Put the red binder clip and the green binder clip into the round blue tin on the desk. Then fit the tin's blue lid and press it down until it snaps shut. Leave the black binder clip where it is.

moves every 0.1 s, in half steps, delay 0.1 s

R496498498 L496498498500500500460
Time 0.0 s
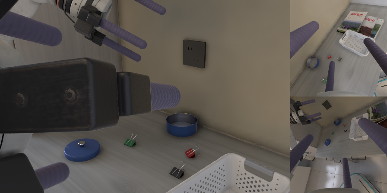C522 R485519308535536587594484469116e443478158 L499524401586549487485499401116e369554426

L503508504501500503460
L512524513504500506460
R499498497 L522546523507502513460
L532566534510502516460
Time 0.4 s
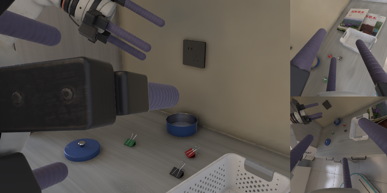C522 R485519308535536586594484469116e443478158 L501529403584552487485501401076e369553426

L537578542512502520460
L538582544513502522460
L540582545511500522477
L540584545511500522500
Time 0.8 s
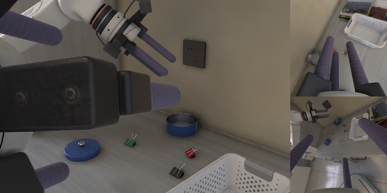C522 R485519308535536586594484469116e443478158 L510547413575566491482506402034e372545430

L540584545513502522500
L540582545513502522500
L538582544511502522500
L537582542511502519500
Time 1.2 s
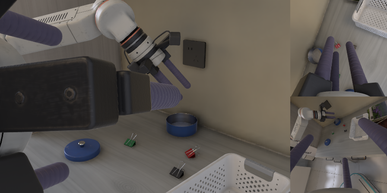C522 R485519308535536586594484469116e443478158 L519566423562578496479512403034e381532435

L533578537511500517500
L527574532511500517500
L523572525511502519500
L520576522511502519500
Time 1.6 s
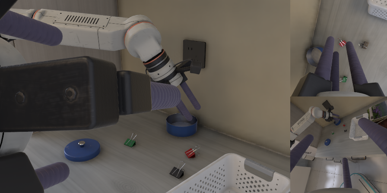C522 R485519308535536586594484469116e443478158 L527585432550587502476516404034e395515436

L519580516512502520500
L511568510510500516500
L505546503506500510500
L500522500504500505500
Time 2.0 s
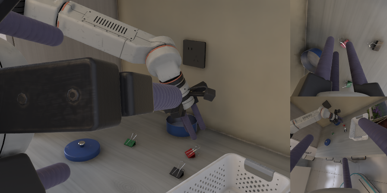C522 R485519308535536586594484469116e443478158 L530601435537592508473519406034e414503431

hold
R496498498 L497494496500500500500
L497496496
hold
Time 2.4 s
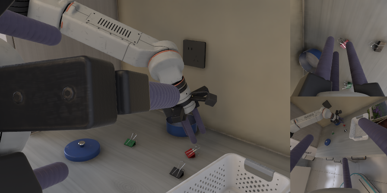C522 R485519308535536586594484469116e443478158 L530603435536593509472520406034e418502430

hold
hold
L496494498
L495492497
hold
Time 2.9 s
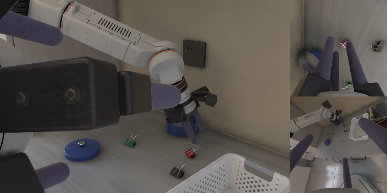C522 R485519308535536586594484469116e443478158 L531603435536593509472520406034e418502430

hold
L504512500
L510526503
L513538505
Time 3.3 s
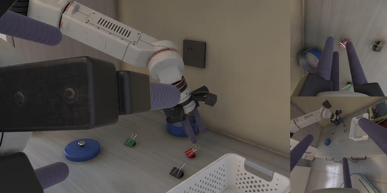C522 R485519308535536586594484469116e443478158 L531603435536593509472520406034e418502430

L516544504
L513540505500498500500
L510528503
L504514500
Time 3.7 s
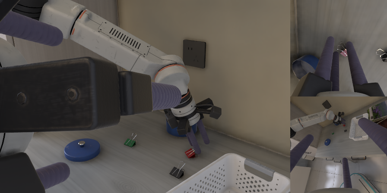C522 R485519308535536586594484469116e443478158 L534613437535593509473520406034e426504427

L501502498501500498500
hold
hold
hold
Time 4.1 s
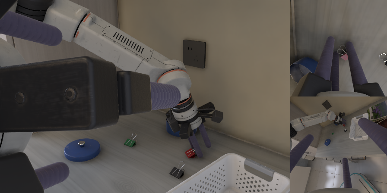C522 R485519308535536586594484469116e443478158 L535615437536593510473520406034e428505426

L498498499500500500466
hold
hold
hold
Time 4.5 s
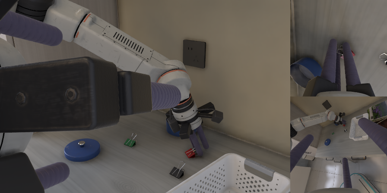C522 R485519308535536586594484469116e443478158 L535616437536593509473520406019e428505426

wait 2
L496476498
L498450499501498498500
L496424507502490496500
L493412523503480495500
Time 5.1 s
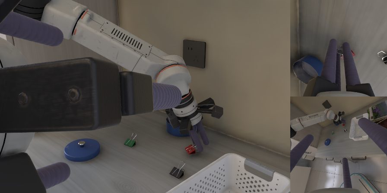C522 R485519308535536586594484469116e443478158 L535611437536593510474520406019e425504427

L484436557504478493500
L479470590506478492500
L477492607506478492500
L476500609504478493500
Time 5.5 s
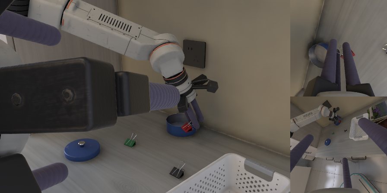C522 R485519308535536587594484469116e443478158 L533598449539590518490524403019e417502430

L476500604504480493500
L478498596505482494500
L482496574505486494500
L486498549503490495500
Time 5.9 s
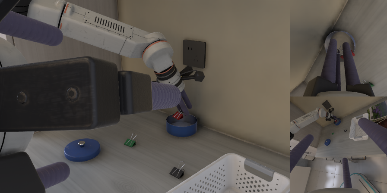C522 R485519308535536586594484469116e443478158 L528598470540588525504526403019e414505432

L492498525
hold
L499494497502498501500
hold
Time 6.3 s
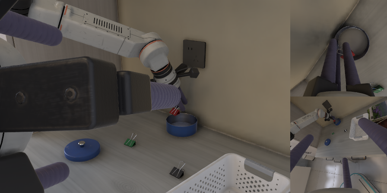C522 R485519308535536586594484469116e443478158 L526599480541587529511527404019e413506432

L497496496
L496500498
L498514499501502498500
L498528499501504498500
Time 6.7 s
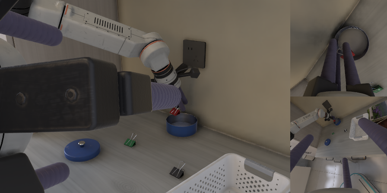C522 R485519308535536586594484469116e443478158 L526599480540587530511528405019e414506432

L497540501
L499544502499502497500
L497540501
L494530504500502500500
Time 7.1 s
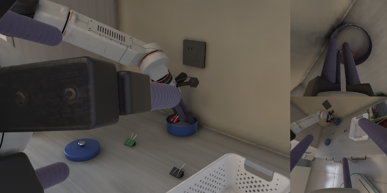C522 R485519308535536586594484469116e443478158 L527608480542586529510527404019e417509431

L493516501
L496504498500500500510
L497498496500500500506
hold
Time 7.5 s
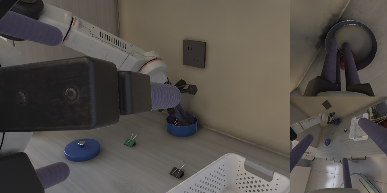C522 R485519308535536586594484469116e443478158 L526613481542586528509527404019e419510431

hold
hold
hold
L490482493
L483464489
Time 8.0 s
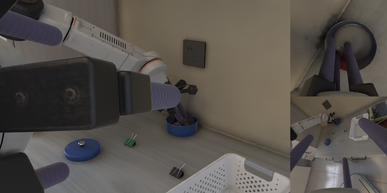C522 R485519308535536586594484469116e443478158 L526613481542586528509527404025e419510431

L477442484499494502500e452498514
L472430481496490503510
L455440475494486504500
L437462465493482505500
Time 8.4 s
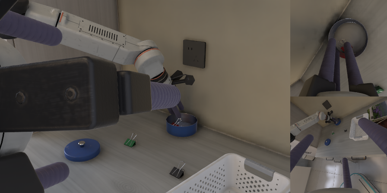C522 R485519308535536587594484469116e443478158 L522602478540587529512526404025e408510434

L425488457492482507500
L416506453492482507500
L413514451494480508500
L414516449494482508500
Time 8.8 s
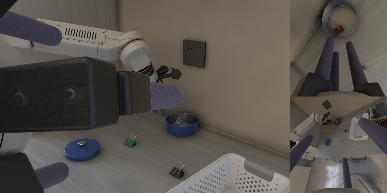C522 R485519308535536587594484469116e443478158 L506598470533590528524521405035e390522436

L417514451495484506500
L422514455493484505500
L437510465495486506500
L455508475495490504500
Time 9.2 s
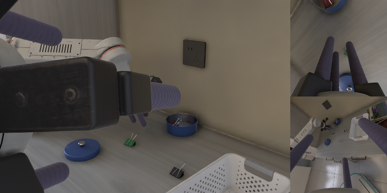C522 R485519308535536587594484469116e443478158 L489601459526592528535518408035e374535433

L476504485
L489500495
hold
hold
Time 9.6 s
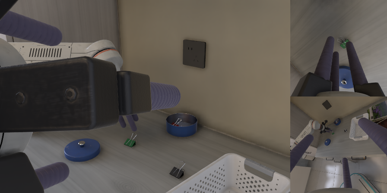C522 R485519308535536586594484469116e443478158 L483603456523593527539517409035e370537432

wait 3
L499498497
hold
hold
L504512502
L507526508
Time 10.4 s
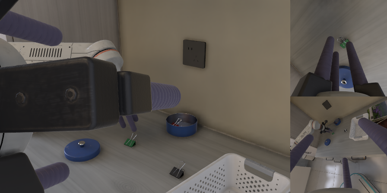C522 R485519308535536586594484469116e443478158 L483603456523593527539517409035e370537432

L510538512501500503500
L510544512
L508538511
L505528507
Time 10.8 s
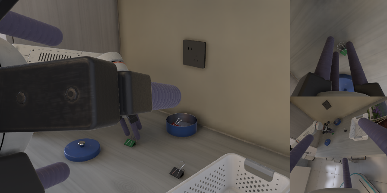C522 R485519308535536586594484469116e443478158 L486613459521594527539518409035e375535433

L503514504
L500504500
hold
hold
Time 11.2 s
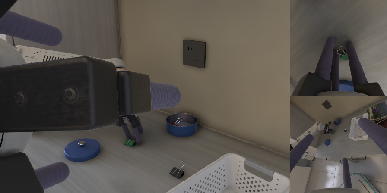C522 R485519308535536586594484469116e443478158 L487616460522594527539518409035e377534434

L496496498501500498466
hold
L498498499
hold
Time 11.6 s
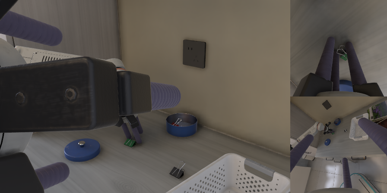C522 R485519308535536586594484469116e443478158 L486616460522593528539518409023e376535434

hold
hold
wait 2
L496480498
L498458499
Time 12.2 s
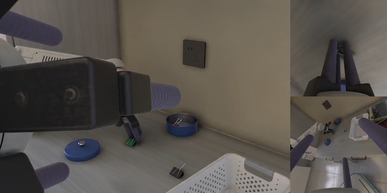C522 R485519308535536586594484469116e443478158 L487616460522593528539518409018e377535434

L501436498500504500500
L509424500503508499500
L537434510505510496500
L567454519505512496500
